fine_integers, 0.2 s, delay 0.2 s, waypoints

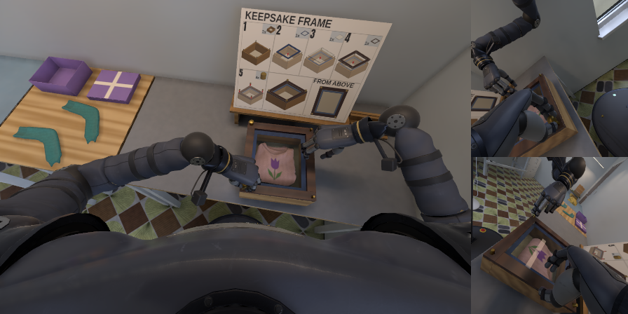R 361 -257 919, 1 5 -100, 13 99 5, 37, tips 15 21 124, 24 73 125, 7 72 125, -10 40 66, -21 39 60. L 264 -26 910, 0 -3 -100, 13 99 -3, 7, tips 15 -36 124, 24 -58 125, 6 -59 125, -10 -43 56, -22 -42 50. Base. Head 0 66. Camera 110 0 1467, 41 0 -91, 0 -100 0
36074,-25708,91902,2108,31248,835,3681,1481,2076,12417,2401,7291,12489,657,7223,12488,-979,4047,6581,-2138,3914,5958,26364,-2641,90968,-2113,-31329,535,738,1517,-3605,12418,2377,-5756,12543,622,-5931,12506,-986,-4299,5551,-2187,-4205,5043,0,0,0,-13,11510

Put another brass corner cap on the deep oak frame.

36058,-25697,91816,2108,31248,835,3733,1498,2148,12421,2400,7346,12487,656,7258,12489,-986,4018,6548,-2123,3909,5945,26373,-2506,90908,-1981,-31323,527,0,1538,-4822,12014,2235,-5108,12309,590,-5302,12224,-996,-4320,5520,-2151,-4206,5044,1,0,2,7,11504
